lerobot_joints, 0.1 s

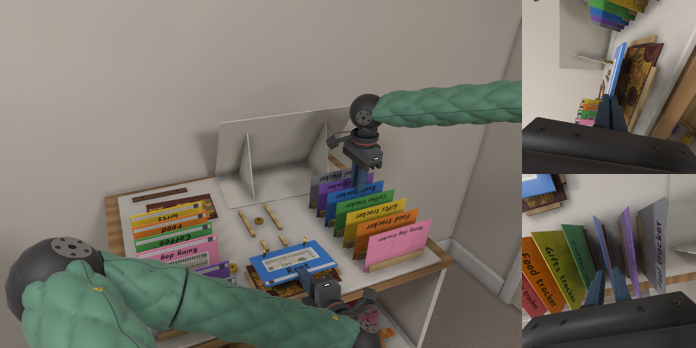R joints 116 37 -122 87 111 -76 -49, 886 -247 132, 0 -1 -100, 100 0 0, 16. L joints 97 25 -123 129 -1 -101 30, 704 6 54, 99 0 -13, -13 0 -99, 3. Torso joints 531. Base. Camera 151 321 702, 80 -31 -52, -37 -93 -1
{"right_j1.pos": 115.6, "right_j2.pos": 36.7, "right_j3.pos": -122.4, "right_j4.pos": 86.8, "right_j5.pos": 111.1, "right_j6.pos": -75.7, "right_j7.pos": -48.5, "right_grip.pos": 15, "left_j1.pos": 97.4, "left_j2.pos": 24.5, "left_j3.pos": -123.2, "left_j4.pos": 128.8, "left_j5.pos": -0.9, "left_j6.pos": -100.7, "left_j7.pos": 29.6, "left_grip.pos": 3, "t1.pos": 531.0, "forward.pos": 0.0, "left.pos": 0.0, "turn_left.pos": 0.0}

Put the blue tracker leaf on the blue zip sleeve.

{"right_j1.pos": 115.2, "right_j2.pos": 36.8, "right_j3.pos": -122.4, "right_j4.pos": 86.8, "right_j5.pos": 110.8, "right_j6.pos": -75.3, "right_j7.pos": -48.5, "right_grip.pos": 15, "left_j1.pos": 96.8, "left_j2.pos": 24.5, "left_j3.pos": -123.3, "left_j4.pos": 128.4, "left_j5.pos": 0.2, "left_j6.pos": -99.6, "left_j7.pos": 30.0, "left_grip.pos": 0, "t1.pos": 529.0, "forward.pos": 0.0, "left.pos": 0.1, "turn_left.pos": 0.0}
